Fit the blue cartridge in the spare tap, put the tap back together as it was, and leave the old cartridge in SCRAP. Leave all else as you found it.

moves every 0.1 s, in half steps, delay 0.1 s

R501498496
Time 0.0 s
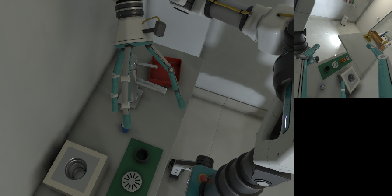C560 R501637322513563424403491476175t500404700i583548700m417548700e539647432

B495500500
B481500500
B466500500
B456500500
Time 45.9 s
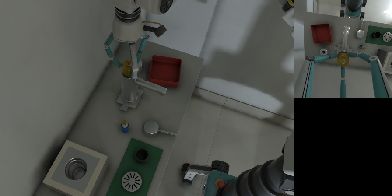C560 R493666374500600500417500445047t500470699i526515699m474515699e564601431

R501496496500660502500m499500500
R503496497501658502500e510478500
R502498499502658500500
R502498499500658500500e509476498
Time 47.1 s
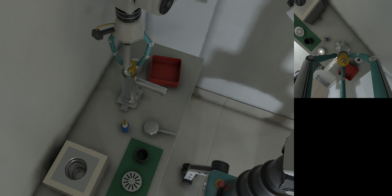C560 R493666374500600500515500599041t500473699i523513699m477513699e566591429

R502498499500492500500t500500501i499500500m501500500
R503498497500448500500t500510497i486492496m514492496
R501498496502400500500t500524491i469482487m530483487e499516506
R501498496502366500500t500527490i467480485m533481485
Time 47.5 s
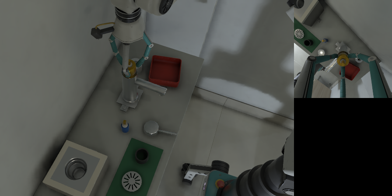C560 R493666374500600500502500600036t500476699i521513699m479512699e566592430

R503496497500350500500t500524492i470481487m531483487
R503496497500346500500i469480486m532482486e498524508
R502496499500344498500t500524492m533481486
R501496496500344500500
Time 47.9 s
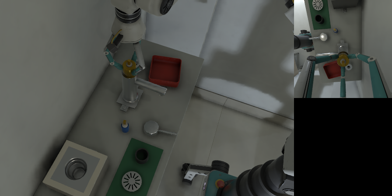C560 R493666374500600500428500569034t500477698i520513699m480512699e566596430

R501496496500342498500
R503496497500342500500e497524505
R503496497500342500500
R503496497500344500500
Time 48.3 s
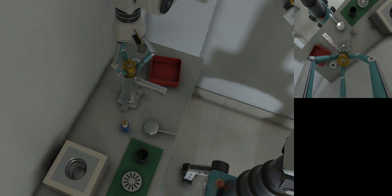C560 R493666374500600500401500487034t500477698i520513698m479512699e565600431

R503496497500344498500e497524503
R501496496500344498500t500525491i467478484m535480484
R501496496502344500500t500524492i469479486m534482485e496520501
R503496497500344500500t500528490i465477483m538479482
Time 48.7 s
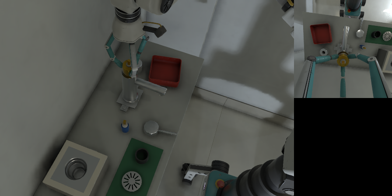C560 R493666374500600500457500410034t500476698i520512698m479511698e564604431

R503494497500344500500t500527491i466478484m536481484e499518504
R503494497500342500500t500524492i469479486m533482486
R503494497502342500500t500528490i465477483m538479482
R503492497502342500500t500532488i460474480m542477479e498516501
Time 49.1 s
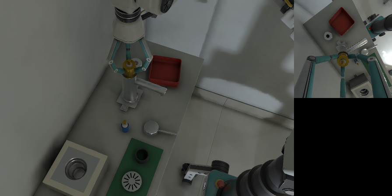C560 R493666374500600500532500405034t500476698i520512698m480512699e563607432

R503492497502344500500t500536486i456472476m546474475e496512499
R503492497500344500500e496514499
R501494496500344500500t500535486e498518501
R500496498500344500500i456473476m545474476
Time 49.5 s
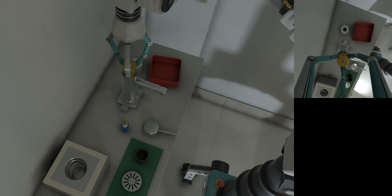C560 R493665374500600500594500465034t500477698i520511698m480512698e562609432

R500496498500352500500
R503496497500392500500
hold
R503498497502478500500i455473475m545472475
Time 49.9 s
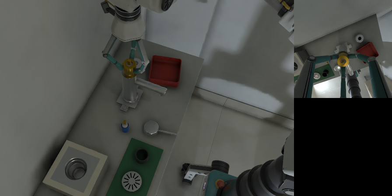C560 R493665374500600500592500539034t500477698i520512698m480512698e562612432

hold
hold
R500496498500500500500
hold
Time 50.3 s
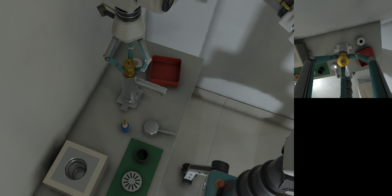C560 R493665374500600500590500544034t500477698i520512698m480512698e562612431

hold
hold
R503478497t500529490i461476481m540476480e504488501
R503458497t500526492i465479484m535478484e501474496
R501430496t500523493i468480486m532480486e502452492
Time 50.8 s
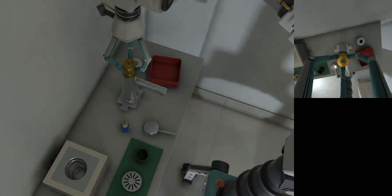C560 R493662374500600500590500544034t500477698i520512698m480512698e562610431

R501418494t500521494i471482487m530481487
R498414491500502500500t500520494i473483488m529483488e500434484
R493426486500504500500t500520494i474484489m528484488e495444480
R484456473500506500500t500519495i475484490m527484489
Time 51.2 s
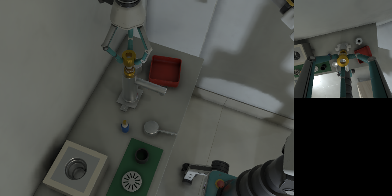C560 R493651374500600500590500543034t500476698i520512698m479511698e562600429

R475492459500510500500t500518495m526484489
R468536447500514500500i476485490m525485490
R461570439500518500500
R460594437502522500500e456538469
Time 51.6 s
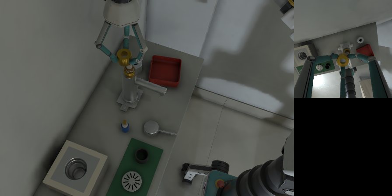C560 R488653366500600500593500537035t500476698i520512698m479511698e556600424

R460606437500524500500e455546466
R463612440500526502500e460548470
R466618444500526502500e462554470
R469620451500526502500
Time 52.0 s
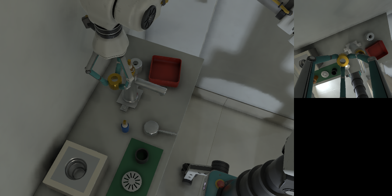C560 R482669358501600500597499525035t500476698i520512698m479511698e548608418

R472620454500526502500t500518495i477486491m524486490
R477622459500524502500
R481620469502522500500e477580476
R487606476502516500500e484572482
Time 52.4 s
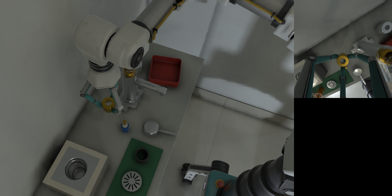C560 R476691350500600500600500509035t500476698i520512698m479511698e543619413

R493588486500512502500e492558490
R498562491500506502500
R501540496t500513497i482489494m518489494
R502522499t500504499i494496498m506496498
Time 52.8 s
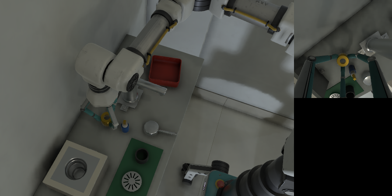C560 R475703349500600500600500504035t500476698i520512698m479511698e542626411

Rt500499500i501500500m499500500
R500502498t500499500i501501500m499501500
Rt500499500i501501500m499501500
Rt500498500i502501500m498501500
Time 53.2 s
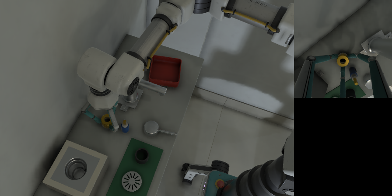C560 R475705349500600500600500504039t500473699i522513699m477512699e542627412

Rt500494500i506503500m495503500
Rt500494500i506503500m495503500
hold
Ri502501501m498502501
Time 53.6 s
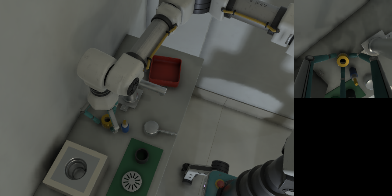C560 R475706349500600500600500504051t500468699i528516699m473515699e542627411

R502486499t500500501
R502466499
R502438499500502500500
R502412499500506500500t500501500i499500500m501500500
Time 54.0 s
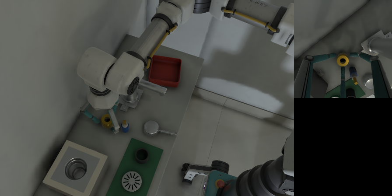C560 R475702349500600500600500504054t500467700i529516700m471517700e542625412

R505392503500512500500
R510374511500516500500t500506498i493496498m507496498e510436511
R516368518500520500500t500503500i497498500m503498500e515428514
R522364528500524500500t500504499i495497499m505497499
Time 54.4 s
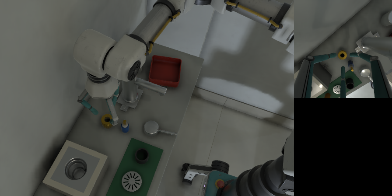C560 R476686350500600500600500497046t500471699i525515699m475515699e544615413

R530368536500526498500t500510498i488493497m511493497
R536374546500526498500t500502500i497498500m503498500
R544382556500526498500t500498501i503502501m497502501
R551392568500526500500e556448547
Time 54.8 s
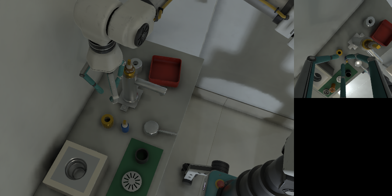C560 R481664357500600500599500483031t500476698i518510698m482511698e549605418

R556412575500526500500m496502501e561458552
R557436578500522498500e570454552
R548476565500518498500e565466547
R536516548500514498500
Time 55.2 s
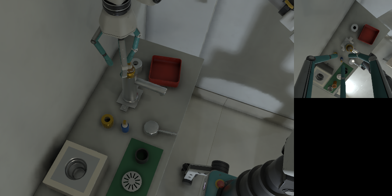C560 R489651369500600500595500469043t500473699i524514699m476514699e560598427

R522552526502510499500
R512576511502508499500
R504574501
R500556498
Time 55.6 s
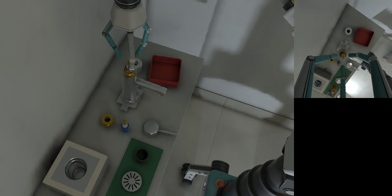C560 R493659374500600500593500464043t500473699i524514699m476514699e563601431

R501534496
R501518496
R501508496500500502500
hold
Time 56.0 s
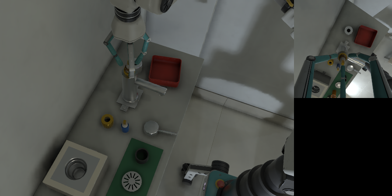C560 R493666374500600501593500463043t500473699i524514699m476514699e563604431

hold
hold
Rt500505500i495497500m505497500
Rt500511500i491494500m510494500
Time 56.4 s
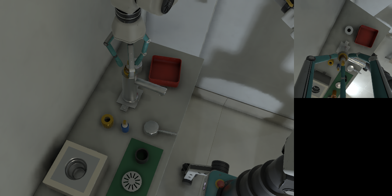C560 R493666374500600500593500463041t500473699i523513699m477513699e564604431

Rt500511500i490494500m510494500
Rt500501500i499499500m502499500
Rt500504499i494497498m507496498
Rt500511496i486492494m514492494
Rt500519494i477487491m523487491
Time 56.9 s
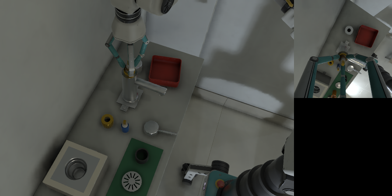C560 R493666374500600500593500463020t500483699i515508698m486508699e564604431

hold
Rm521488491
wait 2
R502484499
R502472499
R502462499
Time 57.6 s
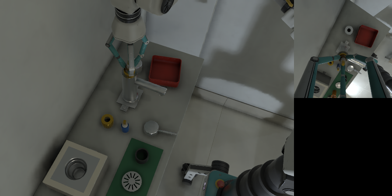C560 R493665374500600500593500463019t500484698i514508699m486508699e564604431

R503456497e505476497
R508452502500502500500
R518454509
R541468526500504500500
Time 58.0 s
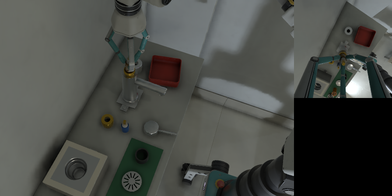C560 R494658375500600500593500462019t500484698i514508699m487508699e565600431

R559500543500508500500
R578528560500512500500
R591548567500514498500
R592560570500516498500
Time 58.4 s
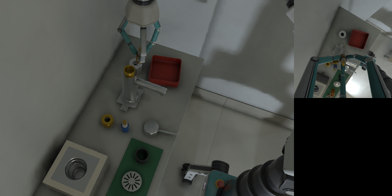C560 R507662385500600500590500456019t500484698i514508699m487508699e577603440

R591568567500518498500e604542554
R584580562500518498500e604542548
R577588554500516498500
R561590544500514498500
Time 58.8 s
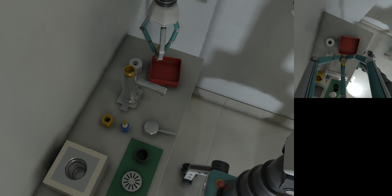C560 R520675396500600500585500448019t500484698i514508699m487508699e593610448

R546586530500510500500
R527566517500508500500
R515546508
R506524501t500515495i478487490m521489491
